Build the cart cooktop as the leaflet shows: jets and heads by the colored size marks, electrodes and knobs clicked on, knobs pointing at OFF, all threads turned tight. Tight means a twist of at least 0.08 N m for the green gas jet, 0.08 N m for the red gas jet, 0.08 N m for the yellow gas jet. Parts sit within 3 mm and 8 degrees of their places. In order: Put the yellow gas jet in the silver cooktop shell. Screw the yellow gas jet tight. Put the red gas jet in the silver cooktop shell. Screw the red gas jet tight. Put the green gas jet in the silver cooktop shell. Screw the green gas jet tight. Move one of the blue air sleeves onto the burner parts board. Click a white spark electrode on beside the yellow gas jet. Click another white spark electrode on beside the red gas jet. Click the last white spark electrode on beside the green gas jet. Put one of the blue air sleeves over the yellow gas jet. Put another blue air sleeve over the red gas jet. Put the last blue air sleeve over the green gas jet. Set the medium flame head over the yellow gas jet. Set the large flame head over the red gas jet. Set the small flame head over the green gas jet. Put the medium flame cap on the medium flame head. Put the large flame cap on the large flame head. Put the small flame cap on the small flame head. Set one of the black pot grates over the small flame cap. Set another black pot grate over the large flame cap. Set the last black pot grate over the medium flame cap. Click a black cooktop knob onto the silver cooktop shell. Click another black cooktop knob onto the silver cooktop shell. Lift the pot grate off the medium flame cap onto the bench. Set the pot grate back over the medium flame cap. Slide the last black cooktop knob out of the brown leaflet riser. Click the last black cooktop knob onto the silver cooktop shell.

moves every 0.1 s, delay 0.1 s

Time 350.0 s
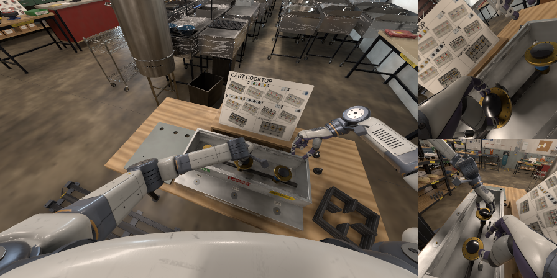C552 R598628328476587456412500547018t515524624i515570625m506543574r490540566l479539559e632578260 L544651337501600500441500419055t515490624i524420625m507420625r490457556l478458551e448610299 E500552

Lt500507500r500501503l500501503
Lt500504500m500494500r500502507l501503504
Lr500500504l501501505
Lr500501503
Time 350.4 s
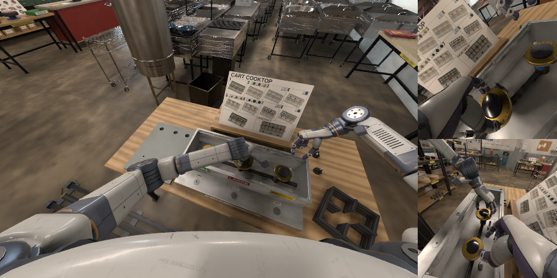C552 R598628328476587456412500547018t515524624i515570625m506543574r490540566l479539559e632578260 L544651337501600500441500419072t515497624i524410625m507410625r490459561l478461555e448610299 E500552

Lr500500502l500500503
hold
Rt500496501i500505501m500500504 Lr500500502l500500502
Rt500485502i502515502m499504521 Lr500500502
Rt500473501i504527501m498526543 Ll501500501
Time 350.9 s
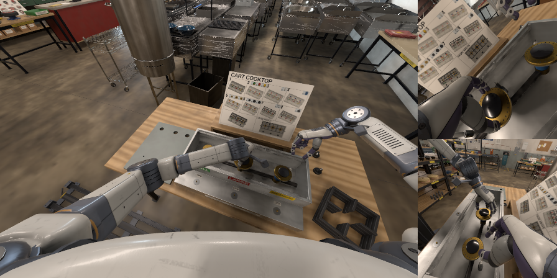C552 R598628328476587456412500547018t515524624i515570625m506543574r490540566l479539559e632578260 L544651337501600500441500419072t515497624i524410625m507410625r490459563l478461558e448610299 E500552

Rt500469498i505526499m498551546 Lr500501501
Rt500477497i506521497m501557529 Lr500501501
Ri505511497m502537508
Rm502519500
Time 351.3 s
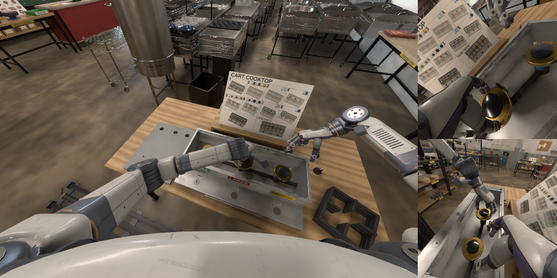C552 R598628328476587456412500547087t515492624i520601626m504588625r490540566l479539559e632578260 L544651337501600500441500419072t515497624i524410625m507410625r490459565l479461559e448610299 E500552

hold
Ri501503499
hold
Rt500510501i501496500m500494500 L500498500
